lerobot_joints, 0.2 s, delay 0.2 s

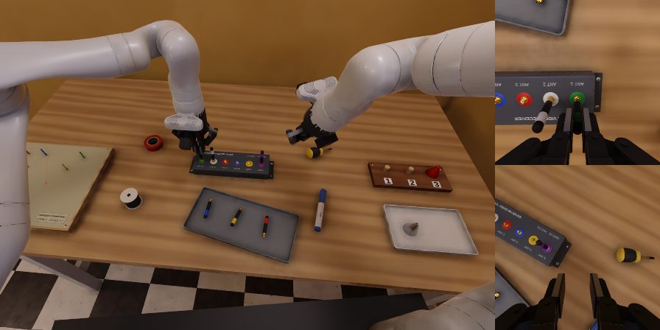R joints 19 9 0 115 -1 28 2, 500 -170 193, 44 17 -88, 35 -94 0, 27. L joints -7 62 -76 74 59 86 127, 568 108 101, 0 0 -100, 16 99 0, 9. Camera 50 -4 670, 61 -4 -79, -7 -100 0
{"right_j1.pos": 18.9, "right_j2.pos": 8.6, "right_j3.pos": -0.5, "right_j4.pos": 115.3, "right_j5.pos": -1.5, "right_j6.pos": 28.2, "right_j7.pos": 2.4, "right_grip.pos": 31, "left_j1.pos": -7.2, "left_j2.pos": 61.9, "left_j3.pos": -75.9, "left_j4.pos": 73.9, "left_j5.pos": 59.1, "left_j6.pos": 85.8, "left_j7.pos": 127.4, "left_grip.pos": 10}

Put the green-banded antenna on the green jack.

{"right_j1.pos": 18.9, "right_j2.pos": 8.7, "right_j3.pos": -0.5, "right_j4.pos": 115.2, "right_j5.pos": -1.5, "right_j6.pos": 28.2, "right_j7.pos": 2.4, "right_grip.pos": 31, "left_j1.pos": -7.3, "left_j2.pos": 61.9, "left_j3.pos": -75.9, "left_j4.pos": 74.0, "left_j5.pos": 59.0, "left_j6.pos": 85.7, "left_j7.pos": 127.4, "left_grip.pos": 28}
